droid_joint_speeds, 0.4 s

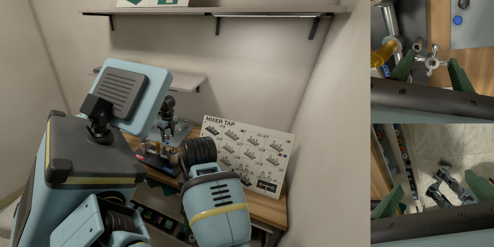R joints 156 72 -82 135 -52 110 -59, 299 -301 218, 0 0 -100, -77 -63 0, 110. L joints 130 44 -84 110 -81 99 -8, 477 192 116, 0 0 -100, 97 24 0, 59. Torso joints 338. Base. Camera 99 -544 687, 48 72 -51, 83 -55 1

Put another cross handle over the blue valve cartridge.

[0.01, -0.01, 0.01, -0.01, 0.02, 0.01, 0.01, 0.00, 0.26, -0.48, 0.02, -0.12, 0.26, 0.03, 0.77, 0.55, -0.006, 0.000, 0.000, 0.000]
